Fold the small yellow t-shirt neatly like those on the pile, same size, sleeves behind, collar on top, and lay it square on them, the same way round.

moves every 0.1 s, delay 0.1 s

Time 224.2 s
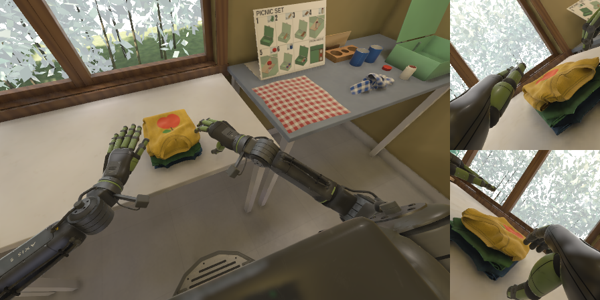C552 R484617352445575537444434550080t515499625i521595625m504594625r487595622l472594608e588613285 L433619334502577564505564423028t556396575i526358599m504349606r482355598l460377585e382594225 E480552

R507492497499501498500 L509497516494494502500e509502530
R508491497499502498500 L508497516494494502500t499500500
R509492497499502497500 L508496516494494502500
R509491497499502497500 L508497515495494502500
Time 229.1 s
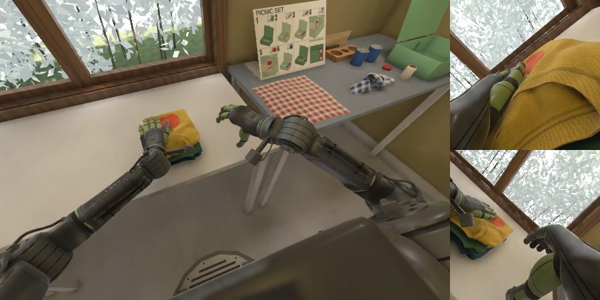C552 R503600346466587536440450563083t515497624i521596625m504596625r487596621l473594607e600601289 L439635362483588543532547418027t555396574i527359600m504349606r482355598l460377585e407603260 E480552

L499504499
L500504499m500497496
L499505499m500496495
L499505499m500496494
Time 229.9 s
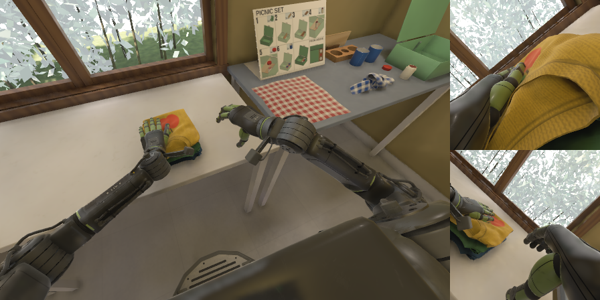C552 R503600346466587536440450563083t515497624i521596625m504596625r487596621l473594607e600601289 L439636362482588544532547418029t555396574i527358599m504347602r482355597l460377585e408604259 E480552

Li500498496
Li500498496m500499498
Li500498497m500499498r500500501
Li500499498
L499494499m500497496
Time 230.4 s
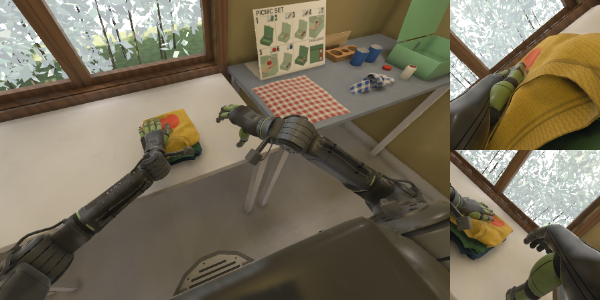C552 R503600346466587536440450563083t515497624i521596625m504596625r487596621l473594607e600601289 L439636362482588544532547418028t555396574i527357598m504348604r482355597l460377585e408604259 E480552

L499487499i500498497m500497495
L499482499
L500480499i500497497m500497497
L500480499
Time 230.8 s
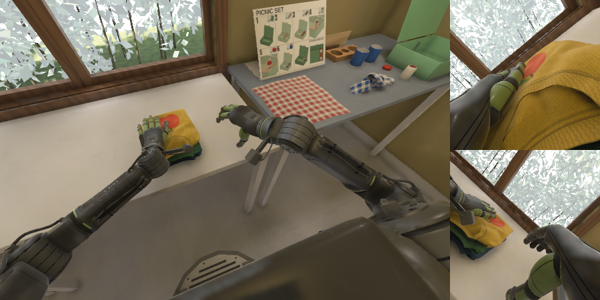C552 R503600346466587536440450563083t515497624i521596625m504596625r487596621l473594607e600601289 L439632362482588544532547418028t555396574i527359600m504348604r482355598l460377585e407603259 E480552

L499481500i500498497
L499481500i500498498m500499498
L499482499i500500499m500500499
L494483491m500501501e490493498
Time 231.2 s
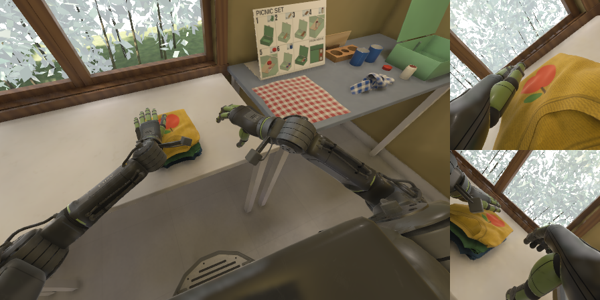C552 R503600346466587536440450563083t515497624i521596625m504596625r487596621l473594607e600601289 L439624362483588544532547418030t555396574i527356597m504346601r482355598l460377585e406601261 E480552

L487487481i500501501e482494489
L483490476
L483491474
L483490475
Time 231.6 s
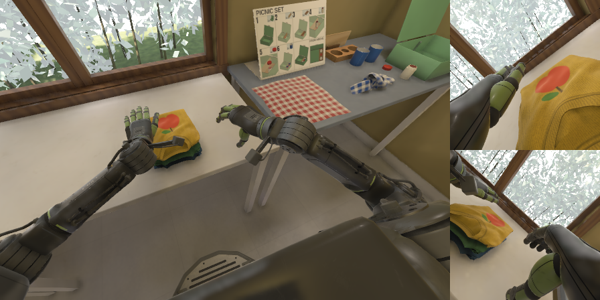C552 R503600346466587536440450563083t515497624i521596625m504596625r487596621l473594607e600601289 L434618355483588544532547418030t555396574i527356597m504346602r482355598l460377585e399599257 E480552

L483490475
L483490475
L483490475e481490479
L483490475
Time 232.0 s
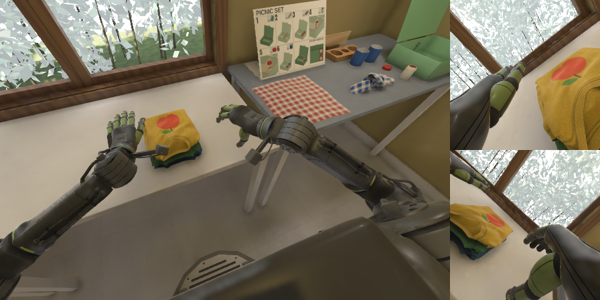C552 R504600346466587536440450563083t515497624i521596625m504596625r487596621l473594607e600601289 L427614345483588544532547418030t555396574i527357597m504347602r482355598l460377585e391597247 E480552

L483490475
L484490475
L484490475
L483490475
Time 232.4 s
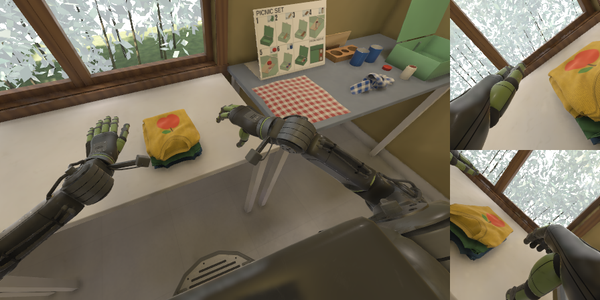C552 R503600346466587536440450563083t515497624i521596625m504596625r487596621l473594607e600601289 L419610334483588544532547418030t555396574i527357597m504347602r482355598l460377585e383592237 E480552

L483490476
L483490476
L484490476e486477473
L489493482
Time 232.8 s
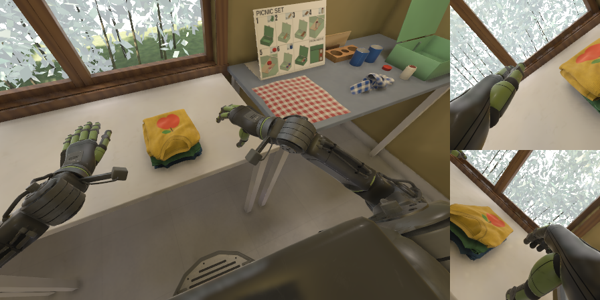C552 R504600346466587536440450563083t515497624i521596625m504596625r487596621l473594607e600601289 L412606323483588544533547418030t555396574i527357597m504347602r482355598l460377585e377586225 E480552

hold
hold
hold
hold
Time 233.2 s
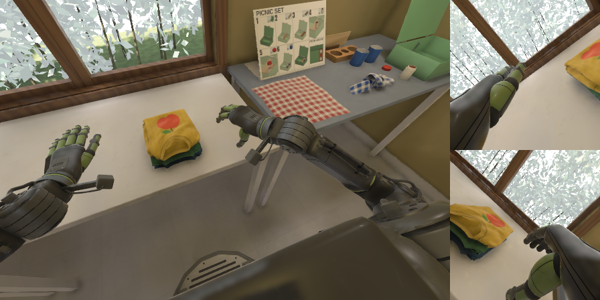C552 R504600346466587536440450563083t515497624i521596625m504596625r487596621l473594607e600601289 L409605319483588544533547418030t555396574i527357597m504347602r482355598l460377585e374581220 E480552

hold
hold
hold
hold
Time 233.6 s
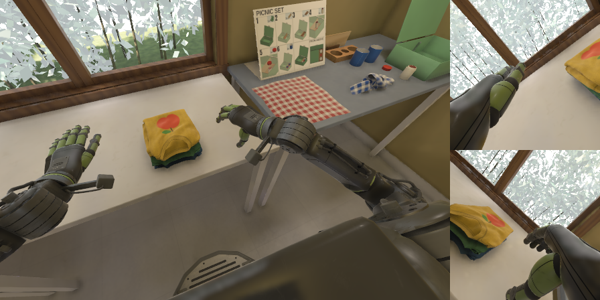C552 R504600346466587536440450563083t515497624i521596625m504596625r487596621l473594607e600601289 L409605319483588544533547418030t555396574i527357597m504347602r482355598l460377585e374581220 E480552

hold
hold
hold
hold
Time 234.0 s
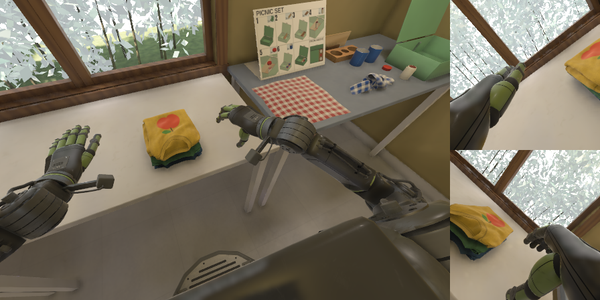C552 R504600346466587536440450563083t515497624i521596625m504596625r487596621l473594607e600601289 L409605319483588544533547418030t555396574i527357597m504347602r482355598l460377585e374581220 E480552

done
